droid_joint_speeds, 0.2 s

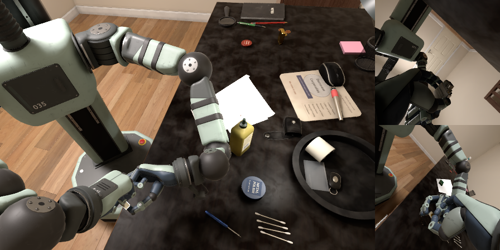R joints 117 -11 48 39 8 -84 -98, 523 95 163, 0 0 -100, -56 83 0, 0, tips 15 31 90, 16 44 92, 5 38 52, -9 36 47. L joints 91 40 53 67 -72 -68 -140, 525 100 141, 39 -92 1, 92 39 0, 31, tips 13 -17 105, 21 -61 105, 5 -61 105, -9 -36 47. Torso joints 552. Camera 739 178 603, -56 22 -80, 47 88 -9

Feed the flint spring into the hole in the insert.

[0.25, 0.34, 0.20, 0.76, 0.32, 0.77, 0.32, 0.99, 0.000, 0.000, 0.000, 0.000, 0.000, 0.000, 0.000, 0.000, 0.000, 0.000, 0.000, 0.000, 0.03, 0.00, -0.04, 0.02, 0.00, 0.02, -0.01, 0.80, 0.000, 0.000, 0.000, 0.000, 0.000, 0.000, 0.000, 0.000, 0.000, 0.000, 0.000, 0.000, 0.000]
